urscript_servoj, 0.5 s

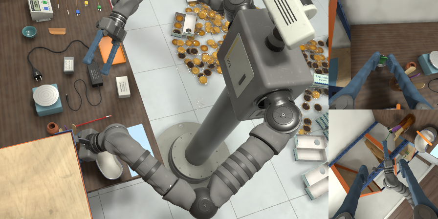R joints 62 54 -55 114 -108 47 105, 596 -88 323, 50 78 -38, -61 1 -79, 80. L joints 67 36 -69 91 -164 67 30, 762 161 185, 79 -15 -60, -19 -98 0, 17. Camera 648 573 1330, -23 -41 -89, -97 20 16
servoj([1.0881, 0.9381, -0.9526, 1.9948, -1.8782, 0.8132, 1.8257]) # right
rq_move(90) # right
servoj([1.1712, 0.6356, -1.2061, 1.5931, -2.8609, 1.1728, 0.5273]) # left
rq_move(220) # left

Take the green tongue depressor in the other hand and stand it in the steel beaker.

servoj([1.0881, 0.9381, -0.9525, 1.9949, -1.8773, 0.8130, 1.8251]) # right
servoj([1.1689, 0.6205, -1.3195, 1.5154, -2.8651, 1.0291, 0.6484]) # left
rq_move(230) # left
